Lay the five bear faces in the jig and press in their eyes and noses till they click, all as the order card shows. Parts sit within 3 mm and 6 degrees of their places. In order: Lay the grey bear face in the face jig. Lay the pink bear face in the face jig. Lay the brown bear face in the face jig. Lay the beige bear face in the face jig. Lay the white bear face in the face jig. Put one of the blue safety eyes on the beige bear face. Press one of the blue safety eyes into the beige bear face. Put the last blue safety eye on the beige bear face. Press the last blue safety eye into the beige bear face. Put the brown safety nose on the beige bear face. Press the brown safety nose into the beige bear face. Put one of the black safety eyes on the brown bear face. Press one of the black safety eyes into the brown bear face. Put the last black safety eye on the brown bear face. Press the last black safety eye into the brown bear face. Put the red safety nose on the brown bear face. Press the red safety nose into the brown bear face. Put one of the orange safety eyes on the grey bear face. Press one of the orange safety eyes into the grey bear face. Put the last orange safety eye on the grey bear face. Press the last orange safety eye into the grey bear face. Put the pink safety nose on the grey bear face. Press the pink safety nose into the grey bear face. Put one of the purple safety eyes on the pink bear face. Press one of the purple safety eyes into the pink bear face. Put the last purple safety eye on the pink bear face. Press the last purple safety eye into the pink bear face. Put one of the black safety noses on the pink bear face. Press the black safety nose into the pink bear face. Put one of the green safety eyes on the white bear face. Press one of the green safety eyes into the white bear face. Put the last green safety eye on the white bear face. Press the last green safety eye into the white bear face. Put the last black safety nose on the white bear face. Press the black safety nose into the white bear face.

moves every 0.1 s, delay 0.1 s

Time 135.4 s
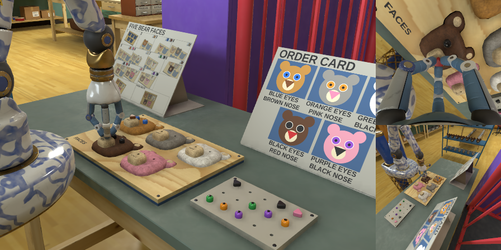C523 R446605489500600500596500471010t500487646i512506646m489506646e418473457

Rt500503498i496497498m504498498
Rt500501500i499499500m501500500
Rt500499500i501500500m499500500
Rt500499500i501501500m499501500
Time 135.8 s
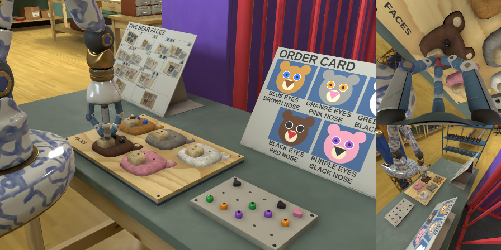C523 R446605489500600500596500471012t500486646i513506646m489507646e418473456

Rt500498499i502501499m498501499
Rt500498500
Ri501501500
Rm498501501
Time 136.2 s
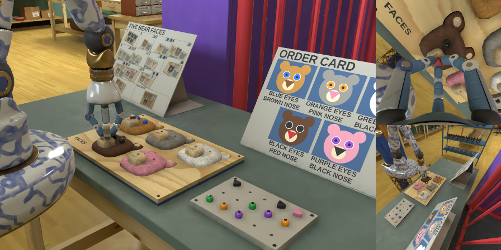C523 R446605489500600500596500471016t500484646i514507646m487508645e418473456

R500498500t500499501i501501501m498501501
R500493500m498501501
R500491500t500499500i501501500
R500494500t500499500
hold
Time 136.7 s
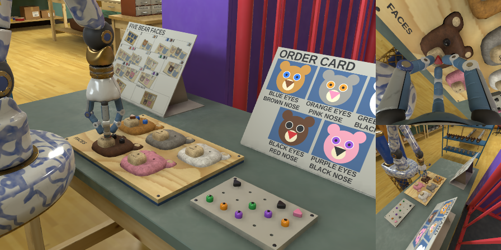C523 R446602489500600500596500471019t500483647i515508646m485509646e416472454

hold
hold
Rt500505500i497498500m504498500
R500501500i496498500
Rt500505500m504498500
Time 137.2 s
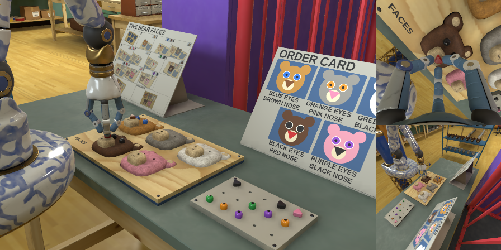C523 R446602489500600500596500471018t500483647i515509646m485508647e416472454

R500501499t500505500i496498500m504497500
R500503499t500505500i496498500m504497500
R500505500t500505500i496498500m504497500
R500507500t500505500i500501500m505498500
